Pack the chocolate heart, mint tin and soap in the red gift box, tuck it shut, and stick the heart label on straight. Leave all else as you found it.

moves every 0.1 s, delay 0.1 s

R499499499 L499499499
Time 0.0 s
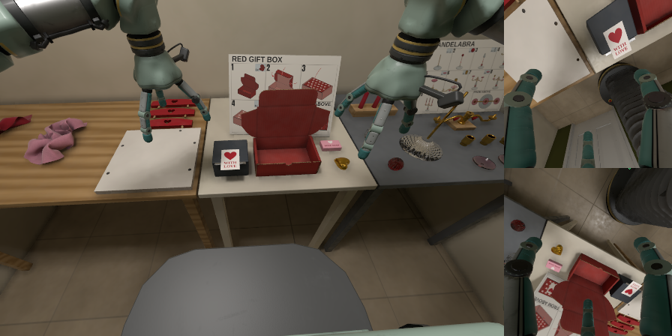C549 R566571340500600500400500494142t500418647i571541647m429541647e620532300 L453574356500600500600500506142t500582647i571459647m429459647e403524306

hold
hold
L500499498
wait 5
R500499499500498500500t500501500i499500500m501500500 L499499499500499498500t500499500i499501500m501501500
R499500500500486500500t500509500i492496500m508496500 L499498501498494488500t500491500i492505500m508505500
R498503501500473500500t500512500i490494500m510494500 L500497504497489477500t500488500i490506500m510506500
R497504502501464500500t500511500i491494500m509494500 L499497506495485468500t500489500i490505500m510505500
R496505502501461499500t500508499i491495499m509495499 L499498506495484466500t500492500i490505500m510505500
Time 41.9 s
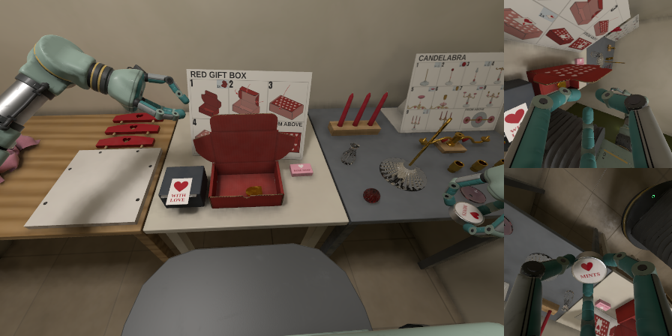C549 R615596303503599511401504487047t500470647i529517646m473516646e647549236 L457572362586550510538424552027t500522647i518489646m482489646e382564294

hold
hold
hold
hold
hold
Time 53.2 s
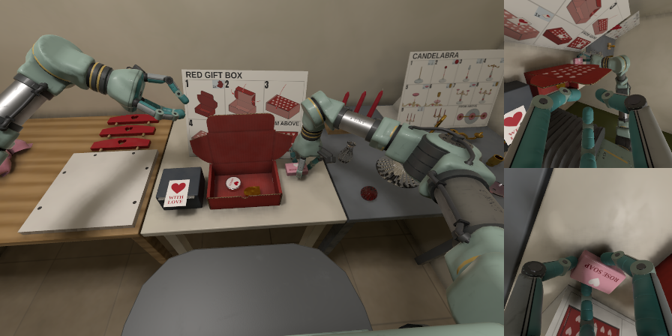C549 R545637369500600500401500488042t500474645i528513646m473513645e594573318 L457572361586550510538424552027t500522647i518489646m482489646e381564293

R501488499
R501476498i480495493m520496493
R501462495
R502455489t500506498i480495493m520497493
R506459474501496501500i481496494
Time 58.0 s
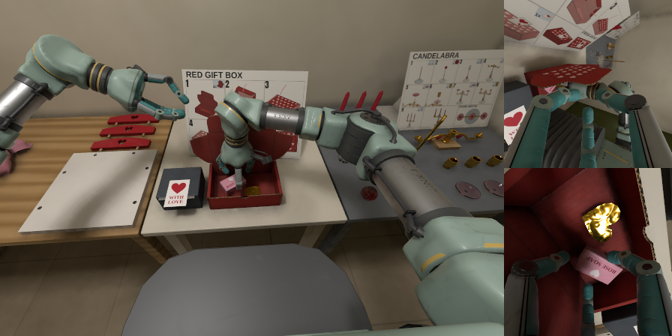C549 R490624352496600504420499440062t500461647i534519646m466519647e559568328 L457572361586550510538424552027t500522647i518489646m482489646e382564293

R537449496498501521500t500512500i490494500m510494500e564502490
R546451495498501526500t500505500i493496500m507496500
R550452497498501529500t500505498i495497498m505497498
R550452499498501529500t500503500i498499500m502499500
R547453506497501530500t500502499i497499499m503499499
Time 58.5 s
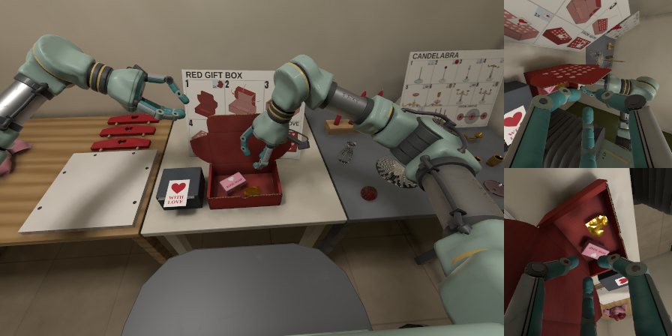C549 R506602351463593502424471442033t500476646i521512646m479512646e586568323 L457572361586550510538424552027t500522647i518489646m482489646e381564293

R544454514497501530500t500506498i491495497m509495497
R540455524497501530500t500500501i499500500m501500500
R538455531497501529500t500504499i496498498m504497498
R537455535497501529500t500499501i502501502m498501502
R535458533497500528500t500502499i497498500m503498500
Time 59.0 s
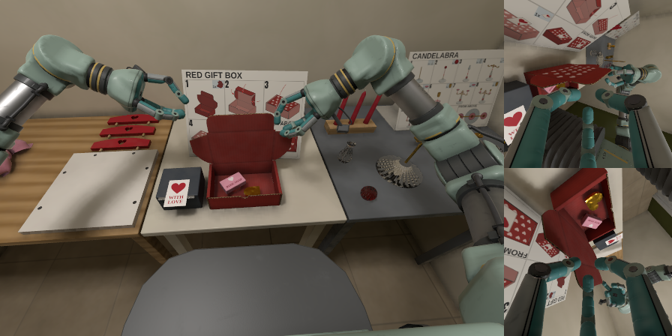C549 R524582360426567499444438445023t500480645i517510644m483510644e606573311 L456572361586550510538424552027t500522647i518489646m482489646e381564293

R524471522498500520500t500499501i502501502m498501502
R511485510t500502499i498499499m502499499
Rt500499501i502501501m498501501
hold
hold
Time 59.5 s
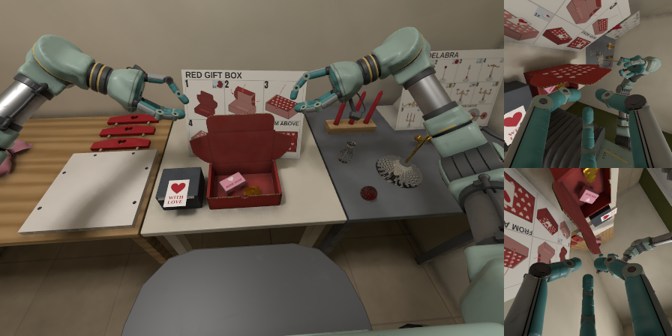C549 R531572368413549498460426447023t500480646i517510646m483510646e607573310 L457572361586550510538424552027t500522647i518489646m482489646e381564293

hold
hold
R500500498
hold
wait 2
R489504498 L511504501
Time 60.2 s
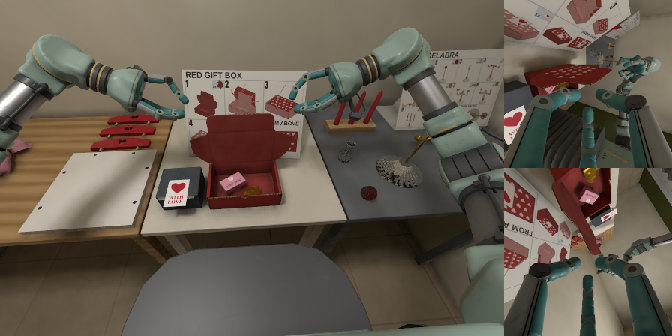C549 R531572367413549498459426447026t500479646i518510646m482510646e607573310 L457572361586550510538424552027t500522647i518489646m482489646e381564293

R478509498 L521510503500499500500
R471513498 L529515504
R472513499 L527515504
R476511499 L524512503
R479510498 L520510501
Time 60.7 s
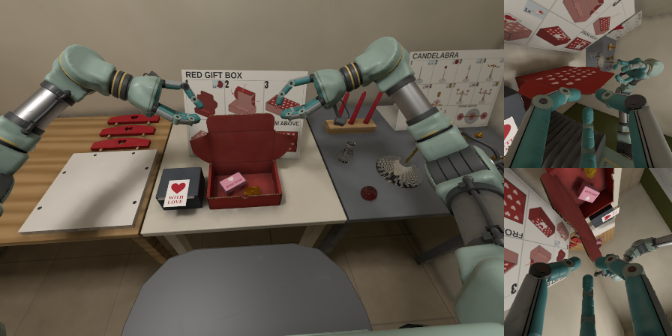C549 R522577367413550498459426447026t500479646i518511646m482510646e603577312 L466577363586550510538424553027t500522647i518489646m482489646e385567295

R482509498 L519509500
R483508498t500504500i497498500m503498500 L517508500t500496500i497502500m503502500
R488505498m504498500 L512505500t500495500
R494502498500501500500t500505500i496498500m504498500 Lt500495500i496502500m503502500
Rt500505500i496498500m504498500 Lt500495500i496502500m504502500
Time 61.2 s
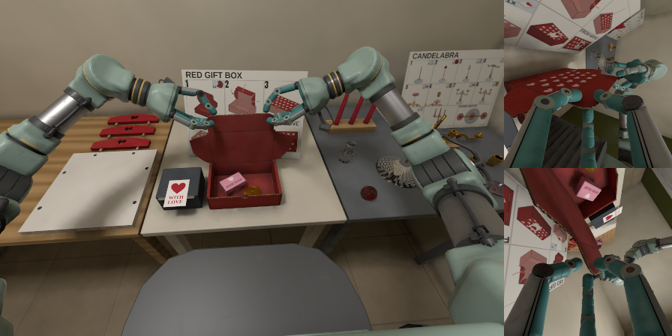C549 R514581367413550498459426447020t500482646i516509646m485509646e599580313 L473581364586550510538424553021t500518647i516491646m484491646e388570298

Rt500504500i496498500m504498500 Lt500495500i496502500
Rt500505500i496498500m504498500 Lt500495500i496502500m504502500
Rt500505500i496498500m504498500 L500499499t500495500i496502500m504502500
Rt500505500i496497500m504497500 Lt500495500i496502500m504502500
Rt500505500i496497500m504497500 Lt500495500i496503500m504502500
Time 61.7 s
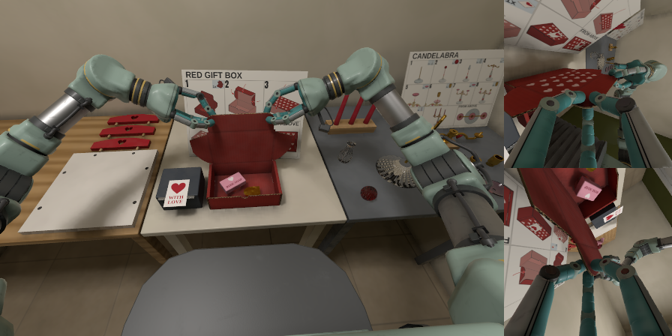C549 R514581367413550498459426447007t500490647i511507647m490506647e599580313 L473581364586550511537424553008t500510647i511493646m489493646e388570298

Rt500499500i500500499m504497500 Lt500495500i496503500m499500500
Rt500499500i500500499m505497500 Li496503500m499500500
Rt500506497i492495496m506497496 Lt500496499i495503500
Rt500514493i482489490m515492489 Lt500494497i495503497m507504497
Rt500518490i476486485m520489484 Lt500489493i488507491m514508492
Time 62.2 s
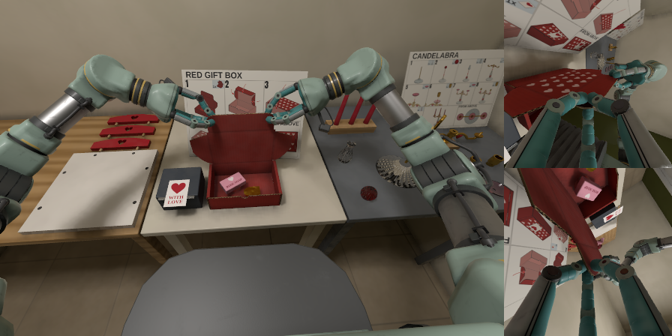C549 R514581367413550498459426447002t500492646i510506647m494503647e599580313 L473581364586550511537424553003t500507648i507496648m488493647e389570298

R501498499501499500500 L501499498501500500500t500487492i486508489m516509490
R501498496507497500500 L500499495507502501500t500486491i484510488m518510489
R501498492515495501500i479487485e503508495 L500499492515505502500t500484490i482511486m520511487
R501499489522493501500e506512492 L500499488522507503500
R502500487525492501500 L500500487525508503500t500482489i480512484m522512485
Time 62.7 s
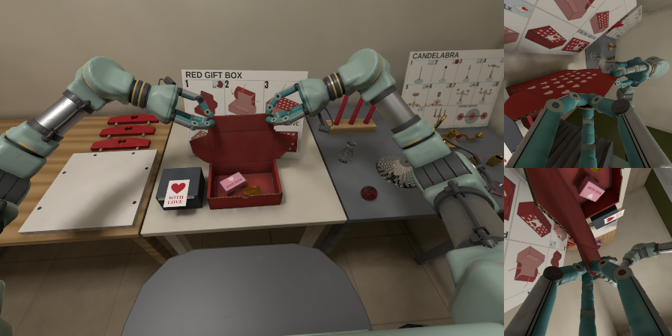C549 R514581366413549500461432438000t500493646i508505647m494502646e600581312 L473581363586550513540419543000t500506646i505496646m490495646e388571297

R502502487527491500500t500517490i478486483m521489484 L500502487526509504500t500480487i478514482m524514482
R502504487528491500500t500519489i476484481m523488482 L500504487527510504500t500478486i476515480m527515480
R502506488529491499500t500520487i474483479m526487479 L500506487529510505500
R501508488530490499500i475482479 L500508488531510505500
R501510489531490498500i476481479 L500511489531511506500t500478485
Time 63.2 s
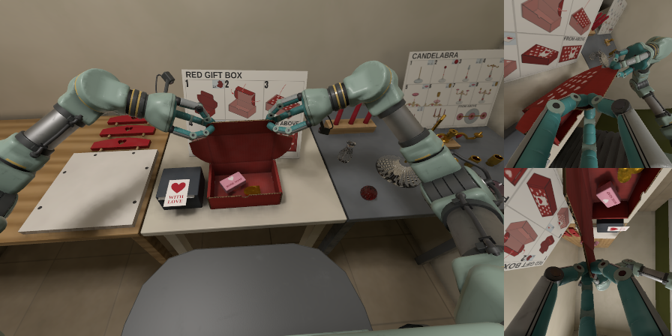C549 R514582361412547509472464411000t500495645i506507646m493502646e604586308 L474581358585547521548412501000t500506647i504496645m489497646e383574293

R501512490532490498500i477480479 L500514490531511507500
R501514492532490497500m526487479 L500516492531511508500
R501515494533490497500 L500517493532510508500
R501515495533490496500i476480479 L500516494532511509500
R501515495533490496500 L500516494532511509500m529512479
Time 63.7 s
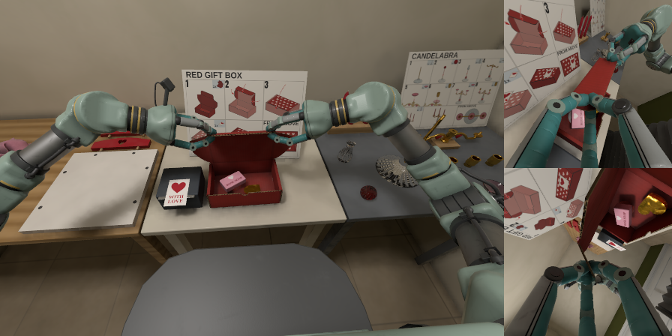C549 R515586357411543518487513402000t500495645i507507647m493501646e609591302 L474586355585543531553429454000t500507647i504498645m488498646e379579287

R501515496533490495500i475480478 L500516495532511510500
R500514498532490494500 L500516496531510510500
R500514499531491494500 L500516498530510510500
R500513500530491494500i474479477 L499516499529509510500
R500513501528492494500i474479476 L499515500527509510500
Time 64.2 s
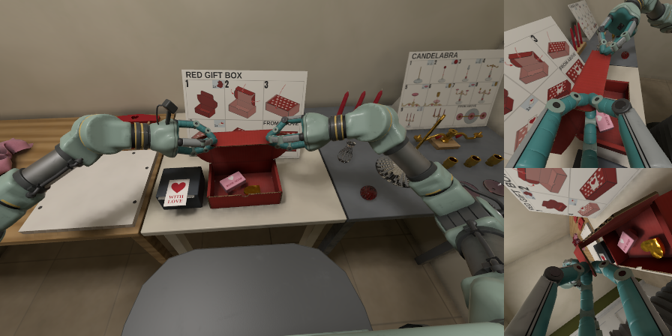C549 R515591356411538525502559420000t500494645i508508648m493501646e612596296 L474591353584538538550468420001t500506646i505498645m487498647e377583282

R500511502526492494500 L499514501525508510500
R500509503522493494500i472480476 L499512502521507510500
R500508502518494495500 L499511502517505509500m531513477
R500506502512496496500 L499509502511503507500
R500504500506498497500 L499507500505502504500t500478486
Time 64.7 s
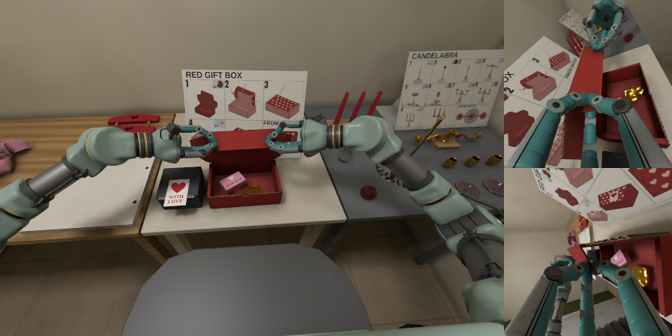C549 R515595358411534529514584447000t500494645i508509648m493501646e613599293 L474594354584534542543505410001t500506646i505497645m486497648e377587279

R500502499500500499500 L499505500500500502500
R501500499495502500500 L499503499494499500500
R501496498483504502500 L499499498484496496500
R501491497472507504500i473481478m525488480 L499495497472493493500i476514481m530513478
R501488497462510505500t500511492i480485483m517492487 L499491497463490490500t500487491i484509487m523509484
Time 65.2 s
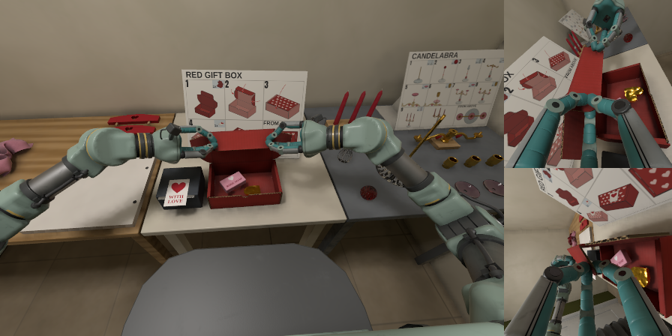C549 R515595357411534529512580442000t500494645i509509648m494501645e613599292 L474594354585534541545498411001t500505646i505497645m487496648e377587279

R501485498458512506500t500497498i496494493m501501496 L499488498458488489500t500504498i500500497m507501494
R501484499456512506500t500486501i508502498m489508501 L499486500457487489500t500515501i511493501m496495498
R501483502456513505500t500486502i510503499m488509502e490488517 L499485501457487490500i512492502m493493499
R501483503458512504500i510504500m489508503 L499484503460487490500t500512502i512491503m492493501
R499484504462511504500i505502501 L500484504464488491500t500507501m495496501
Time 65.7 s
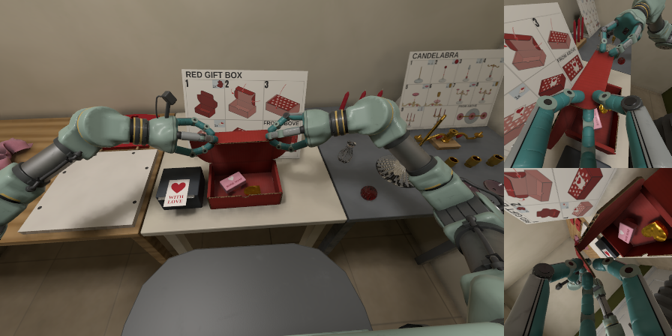C549 R515589357412542520492530405020t500481646i516509646m485508646e611594297 L474589353585542533553441439020t500518646i515492646m484491646e378582283

R499488504470509503500m498501500 L500487504471490493500t500503500i502499500m499499500
R501490503478507502500 L499490504478493495500
R509489500487504501500i499500500 L494491500487496497500t500499500
R518487498t500497500i502501500m498502500 L487490496494498499500t500502500i501499500m498499500
R524487497501499499500i502501500 L481490495497498501500t500502500
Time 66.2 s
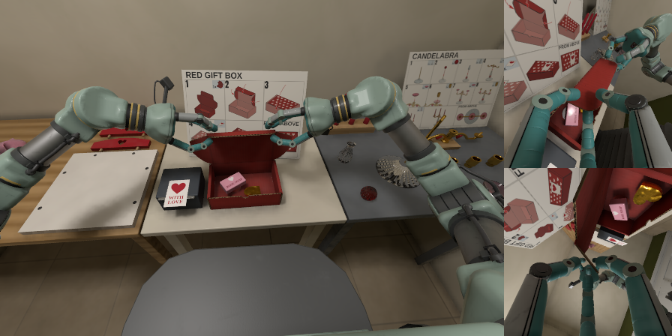C549 R516584358412545513481492402027t500479647i519511647m481510646e608590302 L473585355585546526552419472028t500522647i519489646m481489646e380578287

R525491499506495497500 L480491495496498501500
R523499504517485493500 L480494498492496502500
R520506510527476489500 L480498501488494503500
R518510514535469485500 L479505506480489505500
R517512515537467484500 L478511510472485506500
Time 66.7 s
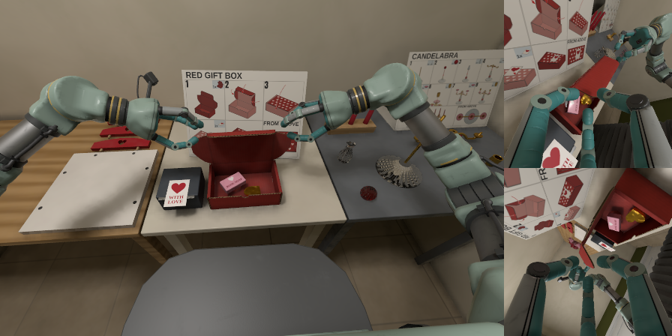C549 R527584360414551507500514401032t500476647i521512647m479512646e613584302 L463583354582551526556418485032t500524647i520488646m479488646e376574284

R517513514537466484500 L478514513468482507500
R516513514537466484500 L479515514466481507500
R516513514537466484500 L479515515466481508500
R516512513536468485500 L480514514468482507500
R511508509525478489500 L486509509478488506500
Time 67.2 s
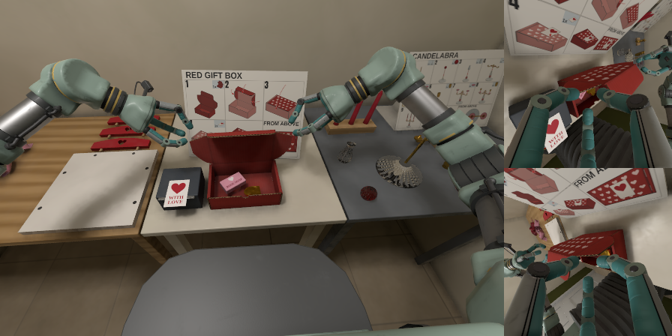C549 R534590366427569500553556437032t500476647i521512647m479512646e611572308 L453590360570569516560430540032t500524647i520488646m479488646e378566289

R506503503 L493504503489494503500
hold
R500499498
hold
R499501500 L502501500
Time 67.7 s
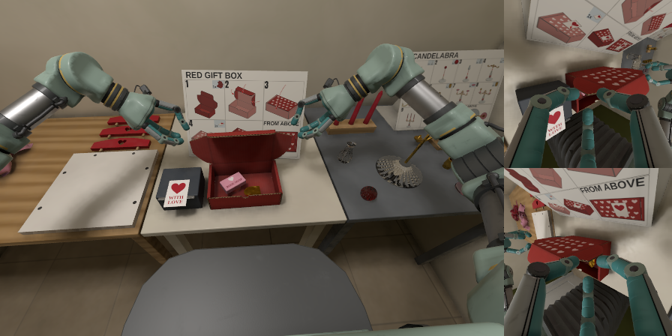C549 R537592368433574502565561455032t500476647i521512647m479512646e611569309 L450592362566574511558440555032t500524647i520488646m479488646e381563293

R492508501500499500500 L509508501501499500500
R485516502501498500500 L516516502
R480520501 L520520501
R482518501t500504500i496498500m503498500 L518518502t500495500i497502500m503502500
R488511500t500505500i495497500 L511512500i496502500m504502500
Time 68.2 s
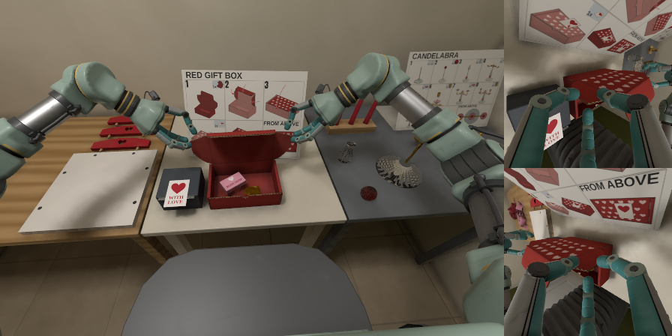C549 R532598369433574501566561456032t500476647i521512647m479512646e608572310 L456598363566574512558439555032t500524647i520488646m479488646e383566294

Rt500505500m504498500 Lt500495500i496502500m504502500
Rt500505500i495497500m504498500 L501500499t500495500i496503500m504502500
Rt500505500i495497500m504498500 Lt500495500i496503500m504503500
Rt500505500i495497500m504497500 Lt500495500i496503500m504503500
Rt500505500i495497500m504497500 Lt500495500i496502500m504503500
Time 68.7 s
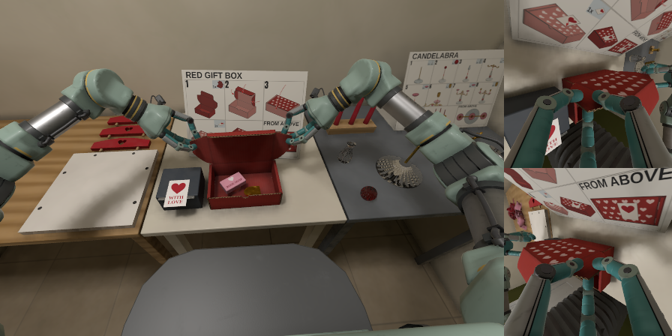C549 R529600369433574501566561456017t500484647i514508647m485509646e606574311 L458600363566574512558439555017t500515647i514492647m485491647e384568295

Rt500505500i495497499m504497500 Lt500495500i495502500m504502500
Rt500505500i495497499m504498500 Lt500495500i495502500m504502500
Rt500505500i495497500m504497500 Lt500495500i495503500m505503500
Rt500505500i496498500m505497500 Lt500495500i495503500m505503500
Rt500502499i499500499m502499499 Lt500495500i495503500m500500499
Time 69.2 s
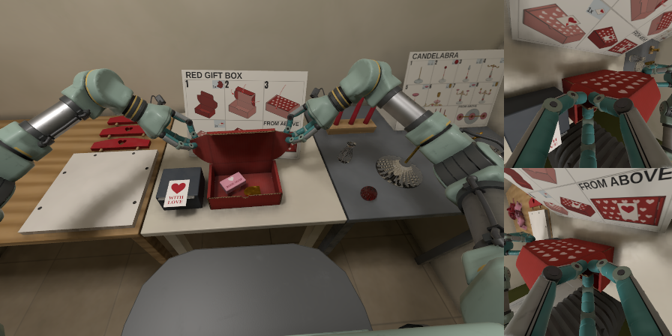C549 R530600369432574501566561456004t500491647i507504647m489506647e606574311 L458600363566574512558439555005t500509647i508495647m489494647e384568295

Rt500509495i489494493m511493493 Lt500495497i494503496m507504496
Rt500516489i480489484m521488484 Lt500487492i484509489m517510489
Rt500521485i474485478m527484478 Lt500480486i476514480m527515481
Rt500520486 Lt500479485i475515478m528516478
R501498498498502500500i476486480m526485480 L500498498499497500500
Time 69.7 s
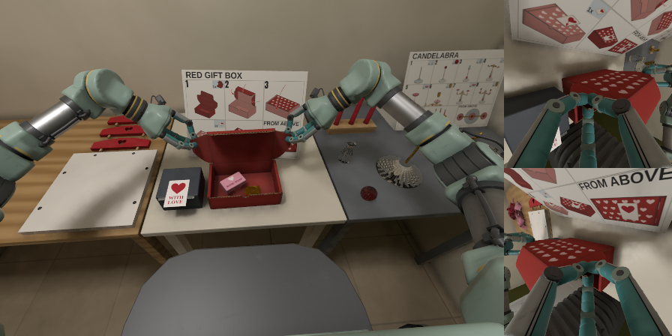C549 R529600369432574501566561456000t500494645i505503645m491505646e606574311 L458600363566574512558439555000t500506646i505497646m491495646e384568295

R501498495491513499500 L500498495492486500500
R501498492484525499500 L500498492484475499500
R500498488484530499500 L502498489483471499500
R499498487487527499500m525485480e507512491 L503498487487473499500
R498498485490525499500e507511491 L505498486491474499500t500480487
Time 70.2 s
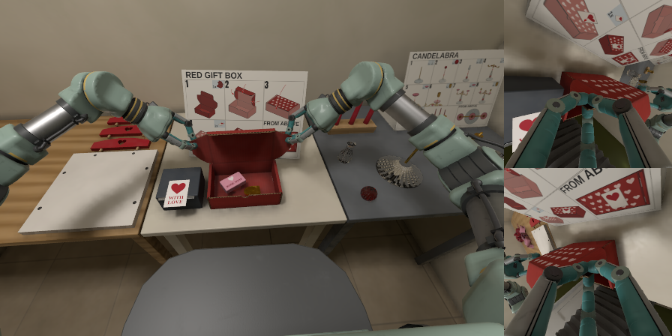C549 R529600367434575507551551431000t500494645i506502645m492506646e608575309 L458600361563576518539449577000t500506646i506498646m492494646e383568293

R496498485491526500500 L506498486492473498500
R493498484491529501500 L509498486492470497500
R490499483491532503500t500519488 L512498485492468496500m524517480
R488499484491534505500m523483481 L515499485492467494500m524518480
R486499485492534507500 L517499487492466492500
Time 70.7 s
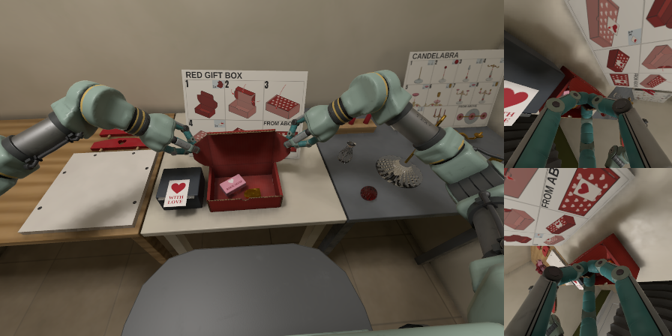C549 R528600361441577524515540410000t500494645i507501645m493506645e612579304 L460600356554577534499460591000t500506646i507498646m493494646e379570288

R484500487491534508500 L518500489492466491500
R483500488490533508500 L519500492492466490500
R482501490489533509500m524484480 L519501494492467489500m525517479
R482501492489533510500 L519502496492467488500
R481502494490533512500 L519502498492467487500
